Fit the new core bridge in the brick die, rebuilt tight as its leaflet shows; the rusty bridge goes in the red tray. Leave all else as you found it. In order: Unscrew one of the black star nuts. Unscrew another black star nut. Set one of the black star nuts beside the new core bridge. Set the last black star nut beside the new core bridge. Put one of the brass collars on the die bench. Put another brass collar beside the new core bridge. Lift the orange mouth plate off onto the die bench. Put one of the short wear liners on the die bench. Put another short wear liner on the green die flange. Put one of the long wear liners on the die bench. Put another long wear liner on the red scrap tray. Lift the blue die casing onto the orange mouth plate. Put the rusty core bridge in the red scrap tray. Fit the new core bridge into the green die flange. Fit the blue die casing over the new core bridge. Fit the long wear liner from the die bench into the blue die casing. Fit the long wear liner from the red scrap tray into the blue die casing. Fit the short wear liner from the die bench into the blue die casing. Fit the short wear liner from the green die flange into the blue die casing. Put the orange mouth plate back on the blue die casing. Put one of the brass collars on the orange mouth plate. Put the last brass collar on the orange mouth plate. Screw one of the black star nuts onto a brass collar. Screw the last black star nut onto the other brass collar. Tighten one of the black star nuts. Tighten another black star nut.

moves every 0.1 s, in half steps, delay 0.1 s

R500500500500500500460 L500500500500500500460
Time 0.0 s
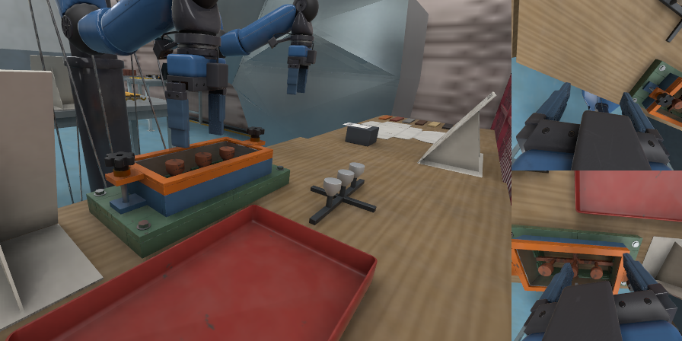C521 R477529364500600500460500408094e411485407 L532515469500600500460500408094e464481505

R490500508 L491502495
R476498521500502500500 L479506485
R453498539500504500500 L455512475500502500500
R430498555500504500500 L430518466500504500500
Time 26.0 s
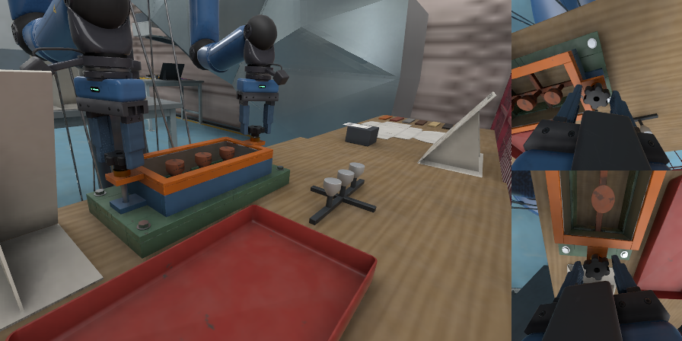C521 R446539354501600500592499461054e386489407 L501538422500600500591500541054e456490488

R500500500500542500500 L500500500500544500500
R500500500500580500500 L500500500500584500500
R500500500500596500500 L500500500502602499500
R500500500500600500500 L498500501502606499500
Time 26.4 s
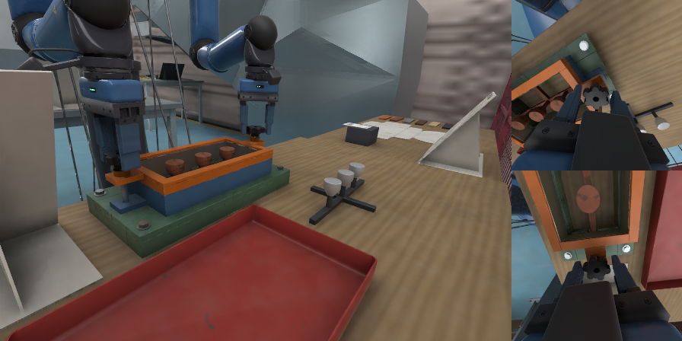C521 R446539354501600499569499428054e385489407 L501539422500600500600500499054e456490488

R500498500500600500500 L500498500500606500500
R500498500500600500500 L500498500500606500500
R500500500500600500500 L500500500500606500500
R498500501502600499500 L500500500500604500500
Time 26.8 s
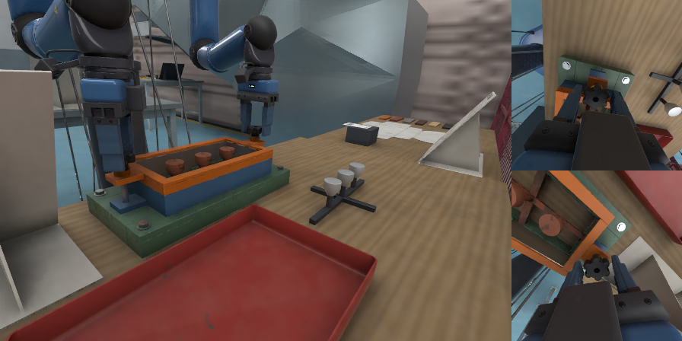C521 R446539354500600499500499400054e386489407 L501538422501600500568499427054e456490488

R498498501502600499500 L500500500500604500500
R500498500500600500500 L500498500500606500500
R500500500500600500500 L498500501500606500500
R500500500500598500500 L500500500500606500500
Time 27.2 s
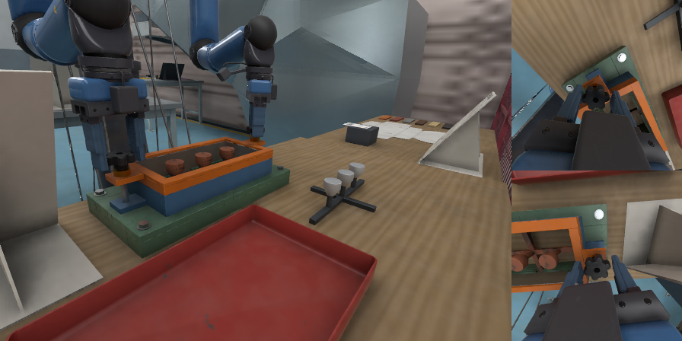C521 R446539354500600499431500428054e386489407 L501538422500600499495499400054e456490488

R500500500500600500500 L500500500502606499500
R500500500500600500500 L500498500502604499500
R500500500500598500500 L500498500500604500500
R500498500500598500500 L500500500500606500500
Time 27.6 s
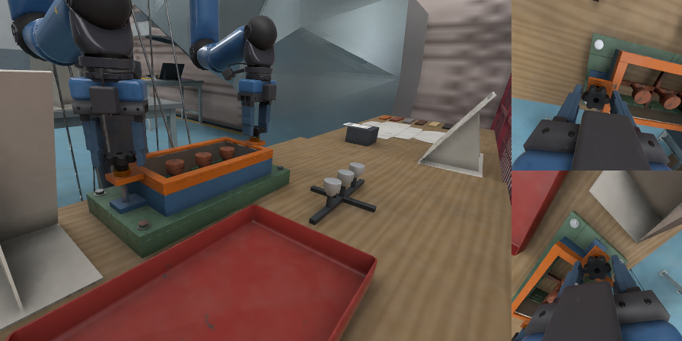C521 R446539354500600500400500495054e386489406 L501538422500600500425500434054e456490488

R500498500500600500500 L500500500500606500500
R500500500499600498500 L498500501500606500500
R500500503499600498500 L500498500499604498500
R500500503500600500500 L500498500500606497500
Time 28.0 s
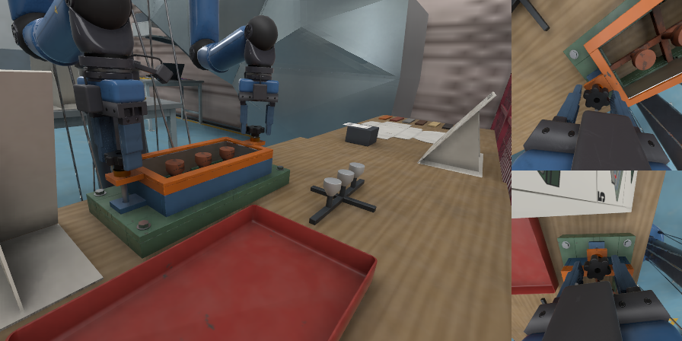C521 R446539354500600500424500565054e386489407 L501539422500600499400500509054e456490488

R500498500500600500500 L500500500502606499500
R500498500500592500500 L500500500500606500500
R500500500500558500500 L500500500500606500500
L500500500502604499500
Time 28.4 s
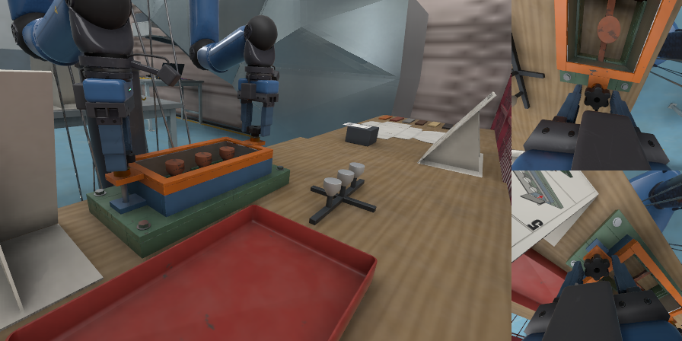C521 R446539354500600500484500599054e386489406 L501538422500600499438500578054e456490488

L500500500502604499500
L500498500500598500500
L500498500500562500500
hold
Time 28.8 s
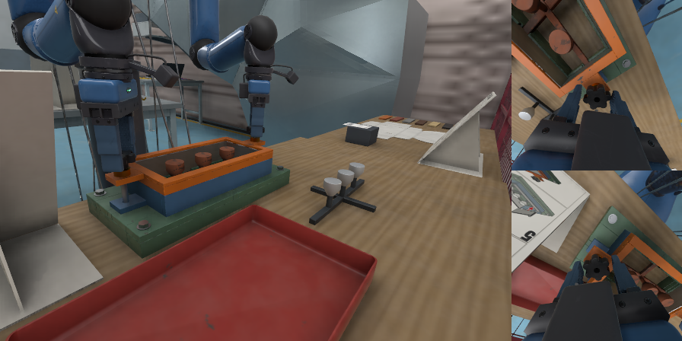C521 R446539354500600500488500599054e386489406 L501538422500600500506500600054e456490487

hold
R500500500500500500460 L500500500500500500460
R500500500500500500460 L500500500500500500460
R500498500500500500460 L500500500500500500460
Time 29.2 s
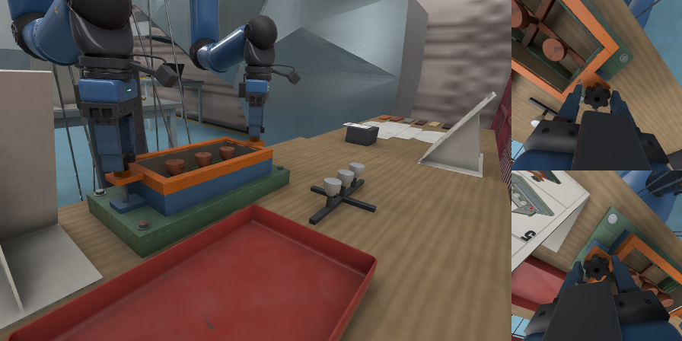C521 R446539354500600500488500599053e386489406 L501539422500600500510500599052e456490487

R500498500500500500460 L500500500500500500460
R500498500500500500490 L499500498497500500490
R500498500500500500490 L499500498497500500490
R500498500500500500490 L499500498500500500490
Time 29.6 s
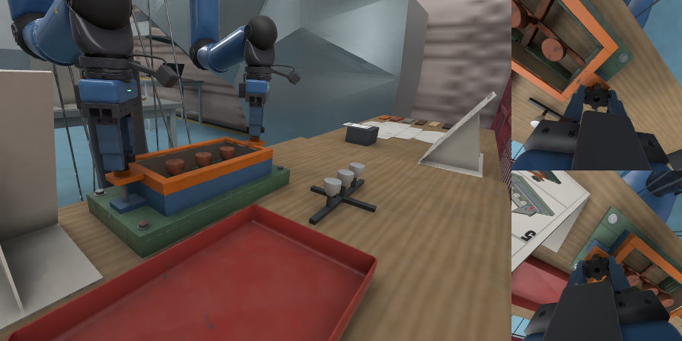C521 R446539354500600500488500599042e386489406 L501539422500600500510500599042e456490488

hold
hold
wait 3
R500498500500458500500 L499500498498456501500
R500498500500416500500 L499500498498410501500
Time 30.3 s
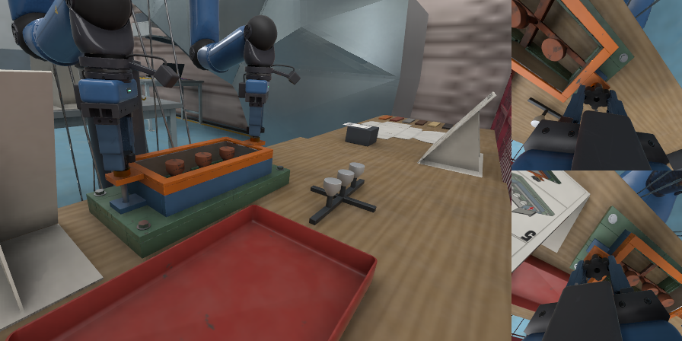C521 R446539354500600500483500599042e386489406 L501539422500600500506500600042e456490488

R500498500500402500500 L499500498498394501500
R500498500500400500500 L499500498498394501500
R500498500500400500500 L499500498498394501500
R500498500500400500500 L499500498497394500500
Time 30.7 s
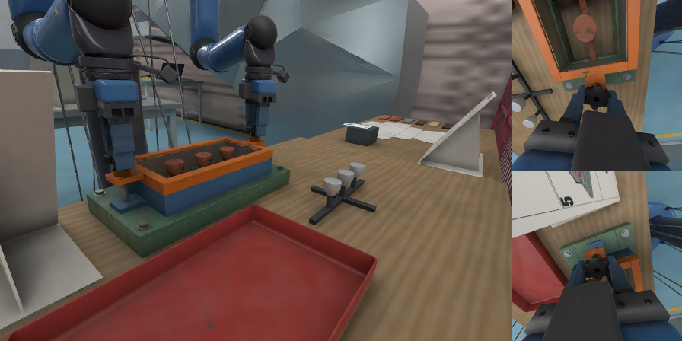C521 R446539354500600500421500561042e386489407 L501539422500600500433500575042e456490488

R500498500500400500500 L500500497497394500500
R500498500500400500500 L500500497497392500500
R500498500500400500500 L500500497497392500500
R500498500500400500500 L500500497497392500500
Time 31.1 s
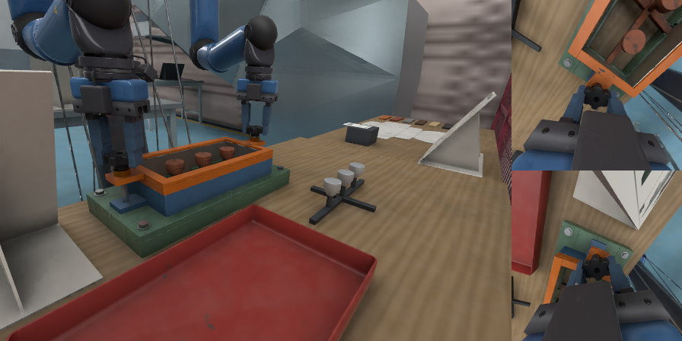C521 R446539354500600499401500490042e386489407 L501538422500600500400500503042e456490488

R500498500498400501500 L500500497497394500500
R500498500498400501500 L502500496499394498500
R500498500498400501500 L502500496499394498500
R500498500498400501500 L502500496499392498500
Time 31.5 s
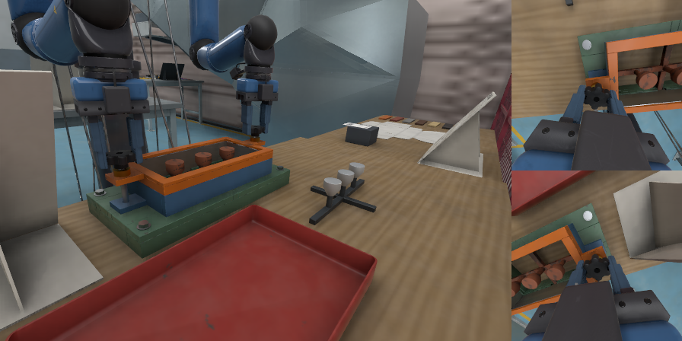C521 R446539354501600500435500424042e386489407 L501538422500600500428500430042e456490488

R500498500498400501500 L503500498499392498500
R500498500498400501500 L503500498499394498500
R500498500498400501500 L503500498499394498500
R500498500498400501500 L503498498499392498500
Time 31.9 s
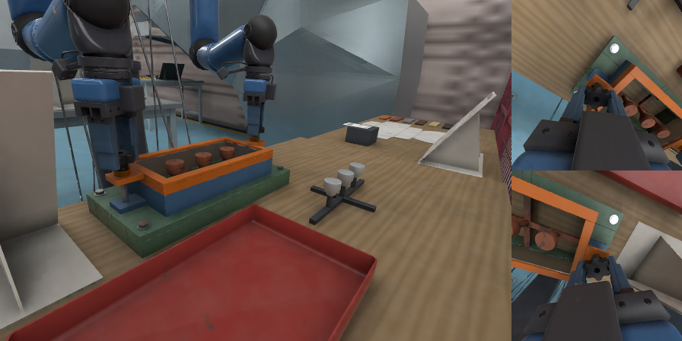C521 R446539354501600500506500400042e386489407 L501538422500600500500500400042e456490488

R500498500498400501500 L503498498499394498500
R500498500498400501500 L503498500499394498500
R500498500499400498500 L503498500499392498500
R500498500499406498500 L503498500500392500500
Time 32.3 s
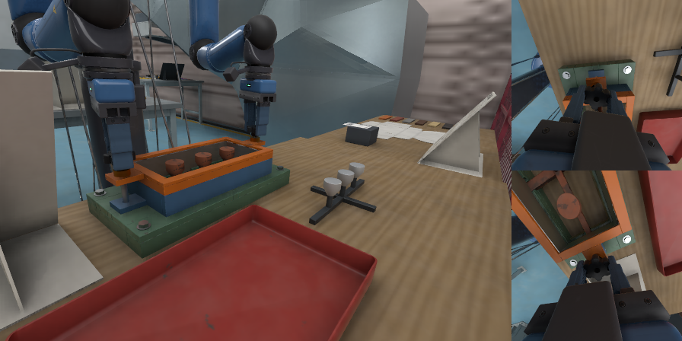C521 R446539354500600500573500431042e386489407 L501538422500600500572500431042e456490488

R500498500497442500500 L503498500500394500500
L503498500499394498500
R500498500500498500500 L503498500500394500500
R500498500500500500514 L501498502500402500514
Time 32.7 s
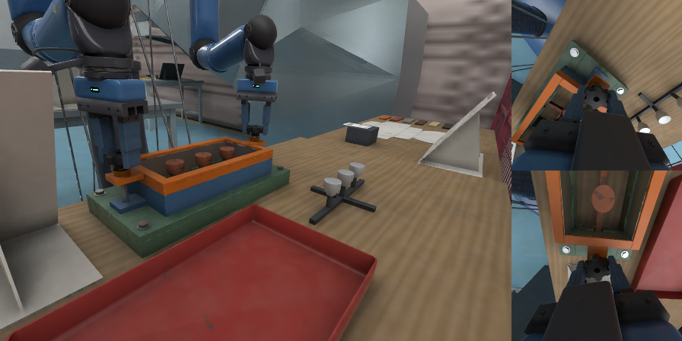C521 R446539354500600500592500461042e386489407 L501538422500600500600500505042e456490488

R500498500500500500512 L501500502500438500512
hold
hold
hold
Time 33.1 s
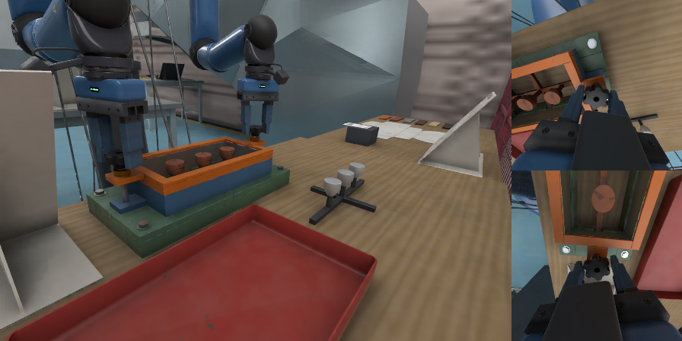C521 R446538354500600500592500461055e386489407 L501538422500600500591500541054e456490488

L500500500500500500500
R501500502500506500500 L500498500500508500500
R500500500500542500500 L499498498500544500500
R500500500500580500500 L499500498500584500500
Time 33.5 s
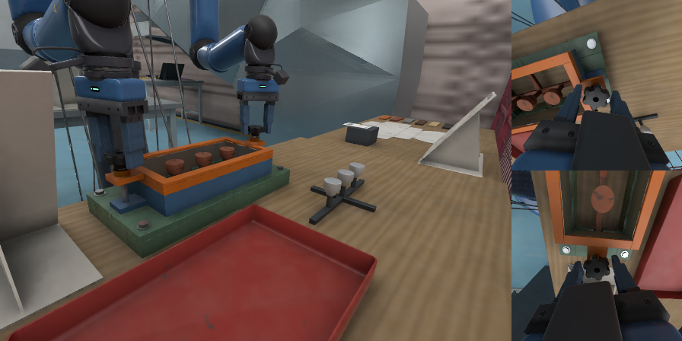C521 R446538354500600500589500455054e386489407 L501538422500600500594500535054e456490488

R500500500500596500500 L500500500500602500500
R500500500500600500500 L500500500500606500500
R498500501500600500500 L500500500499606498500
R498500501500600500500 L500500500499606498500
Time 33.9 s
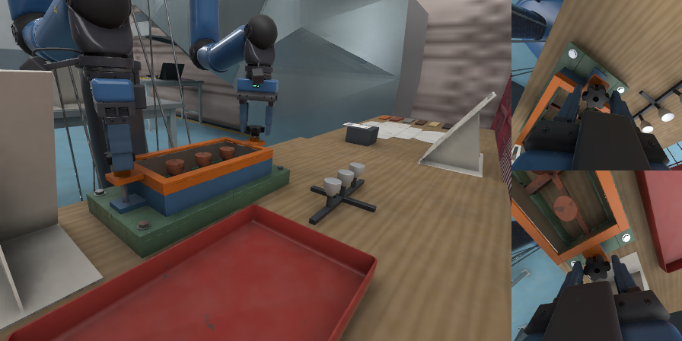C521 R446538354500600500537500407054e386489407 L501538422500600500592500460054e456490488

R500498500499598498500 L498498501502604499500
R500498500499600498500 L498498501502606499500
R500500500500600500500 L500500500500606500500
R500500500500600500500 L501500502500606500500
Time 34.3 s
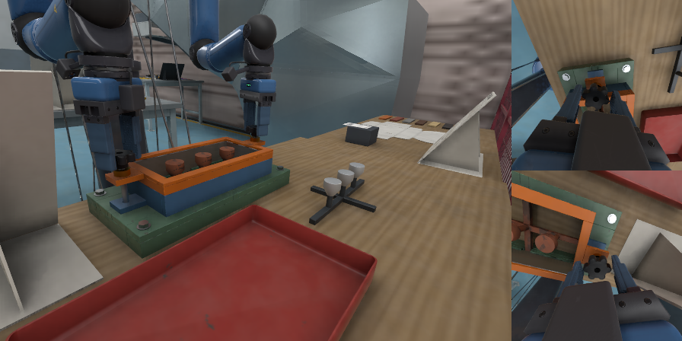C521 R446538354500600499463499407054e385489407 L501538422501600499534499406054e456490488

R500500500500600500500 L500500500502606499500
R500500500502600499500 L500500500502604499500
R500498500502600499500 L500500500500606500500
R500498500500598500500 L500500500500606500500
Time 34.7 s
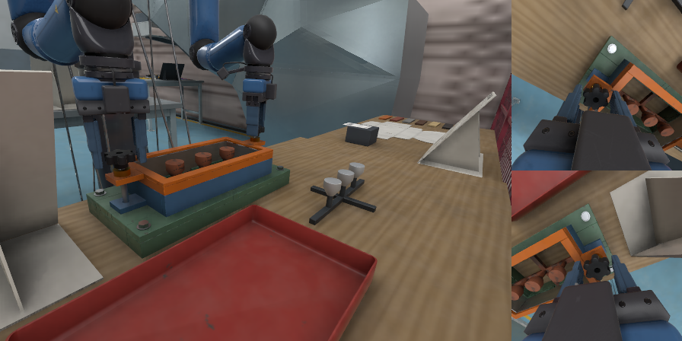C521 R446538354500600500409500459054e386489407 L501538422500600499457500410054e456490488

R500500500500600500500 L500498500502606499500
R500500500500600500500 L500498500502606499500
R500500500500600500500 L500500500500606500500
R500500500500600500500 L500500500500606500500
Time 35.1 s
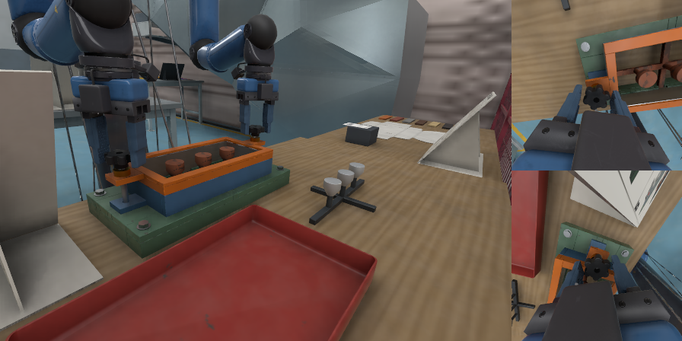C521 R446538354500600500405500533054e386489406 L501538422500600499405500469054e456490488

R498500501500600500500 L498500501502604499500
R498500501499600498500 L498500501502604499500
R500498500499600498500 L500500500500606500500
R500498500500592500500 L500498500500606500500
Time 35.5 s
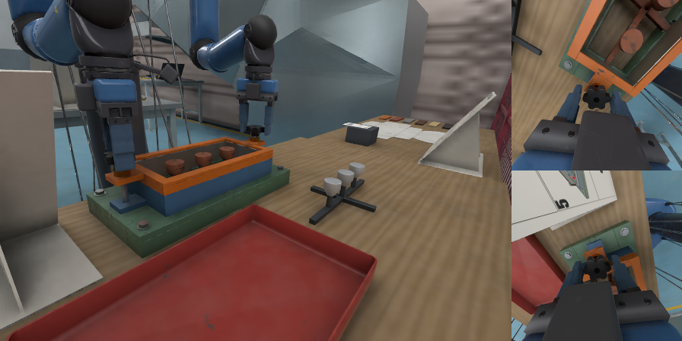C521 R445539354500600500454500589054e386489407 L501538422500600500412500547054e456490488

R500500500500558500500 L500498500500606500500
L500500500500606500500
L500500500500606500500
L500500500499598498500
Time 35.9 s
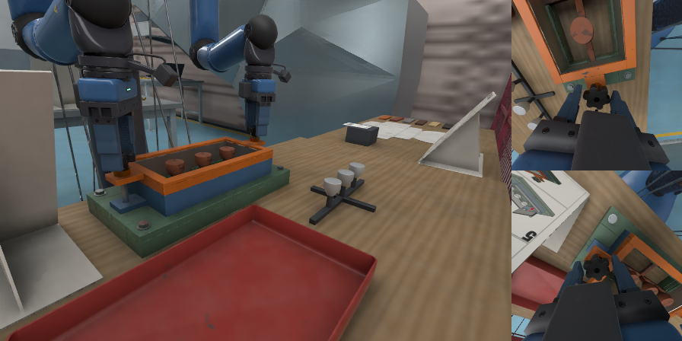C521 R446538354500600500488500599054e386489407 L501538422500600500473500596054e456490487

L500500500499560498500
L500500500500520500500
hold
R500500500500500500460 L500500500500500500460
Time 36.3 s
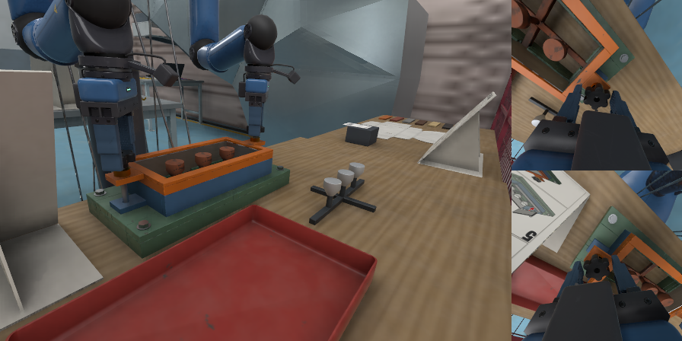C521 R445538354500600500488500599054e386489407 L501538422500600500510500599054e456490488

R500500500500500500460 L500500500500500500460
R500498500500500500460 L500498500500500500460
R500498500500500500460 L500498500500500500460
R500498500500500500490 L500498500500500500490
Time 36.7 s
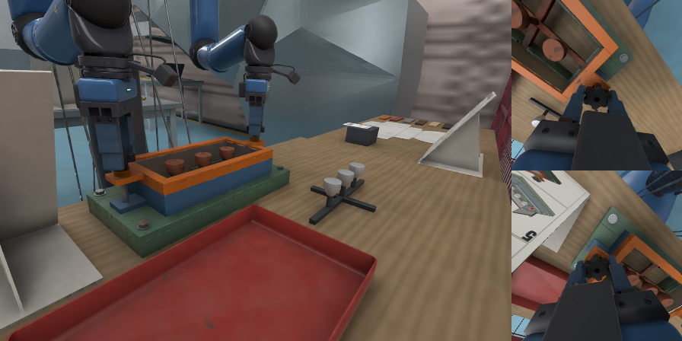C521 R446539354500600500488500599043e386489407 L501538422500600500510500599042e456490488

R500498500500500500490 L500498500500500500490
R500498500500494500490 L500498500500492500490
R500498500500458500500 L500498500500454500500
R500498500500420500500 L499498498500412500500
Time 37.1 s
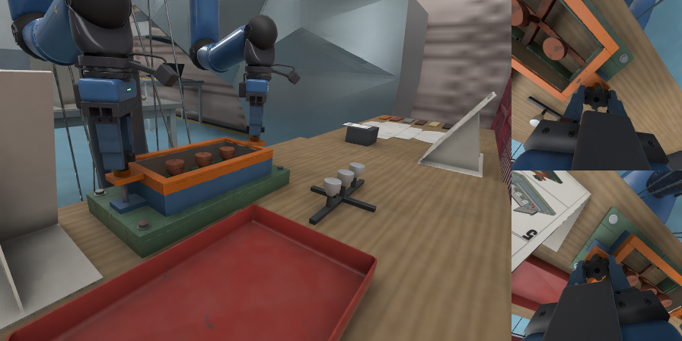C521 R446539354500600500474500597042e386489407 L501538422500600500495500600042e456490488

R500498500500404500500 L499498498500394500500
R500498500500400500500 L499498498500392500500
R500498500500400500500 L499498498500392500500
R500498500500400500500 L499498498498392501500
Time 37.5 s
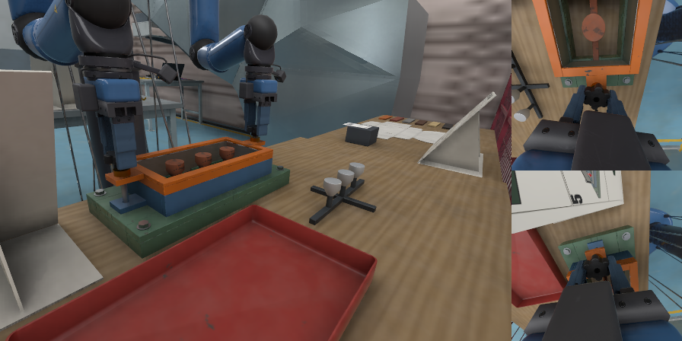C521 R446538354500600500415500553042e386489407 L501538422500600500424500565042e456490488

R500498500500400500500 L500498497498392501500
R500498500500400500500 L500498497498392501500
R500498500500400500500 L500498497498390501500
R500498500498400501500 L500498497498390501500
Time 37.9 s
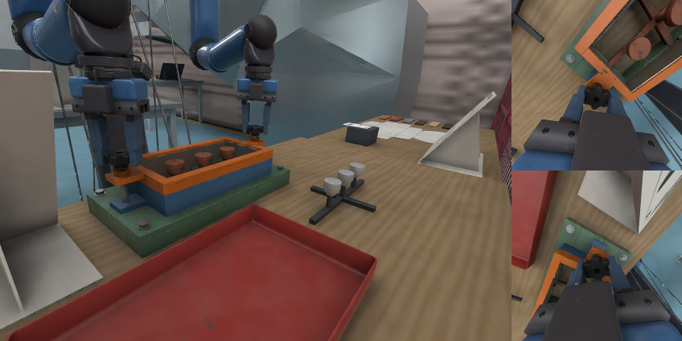C521 R446538354500600500402500480042e386489407 L501538422500600500401500488042e456490488

R500498500498400501500 L500498497497392500500
R500498500498400501500 L500498497497392500500
R500498500498400501500 L502498496497390500500
R500498500498400501500 L503498498497390500500
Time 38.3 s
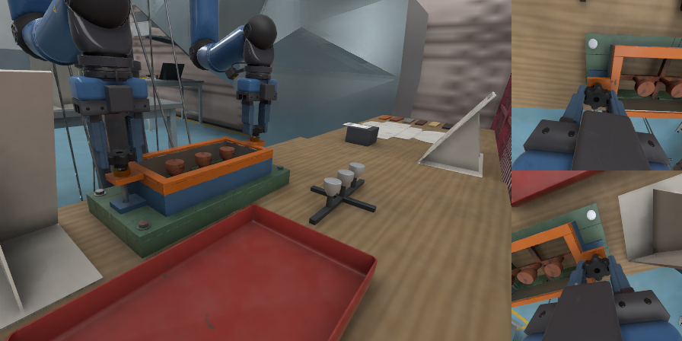C521 R446538354501600500443500418042e386489407 L501538422500600500442500419042e456490488

R500498500498400501500 L503498498497392500500
R500498500498400501500 L503498498497392500500
R500498500498400501500 L503498498497390500500
R500498500498402501500 L503498498499392498500
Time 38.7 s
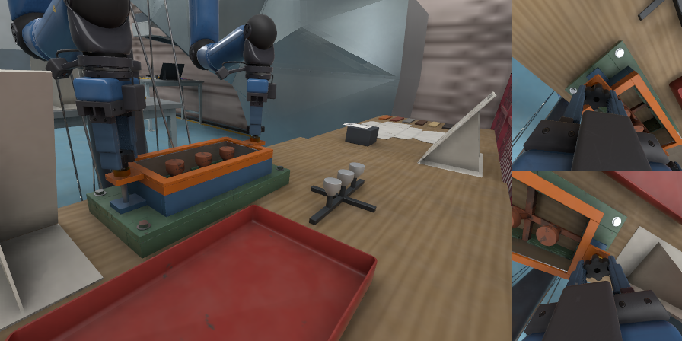C521 R446538354500600500515500401042e386489407 L501538422500600500520500402042e456490488

R500498500497400500500 L502498499499390498500
R500498500497400500500 L502498499497390500500
R500498500497400500500 L503498500499390498500
R500498500499406498514 L503498500499400498500
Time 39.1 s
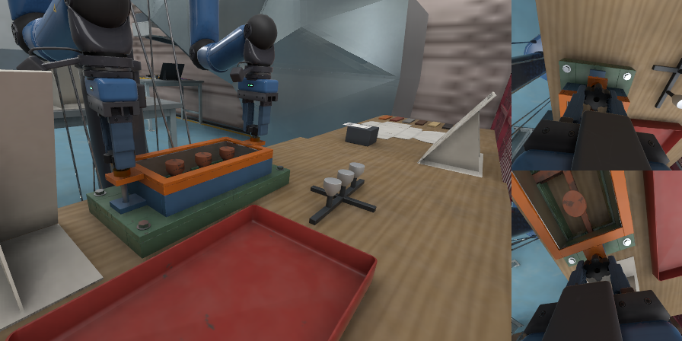C521 R446538354500600500579500439042e386489407 L501538422500600500586500449042e456490488

R500498500499442498512 L503498500499438498500
L500500500499478498500
hold
R500500500500500500500
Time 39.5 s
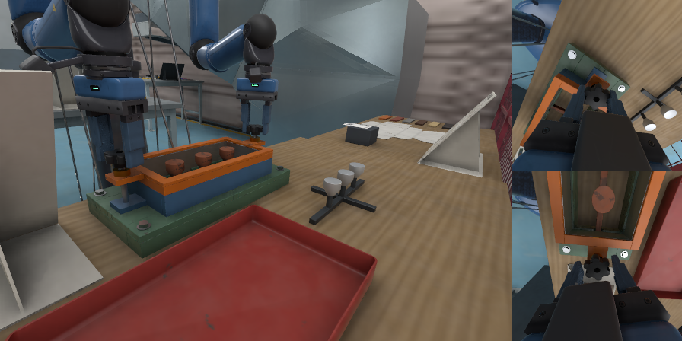C521 R446538354501600500592499461054e386489407 L501538422501600499597499475042e456490488

hold
hold
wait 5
R500502500
hold
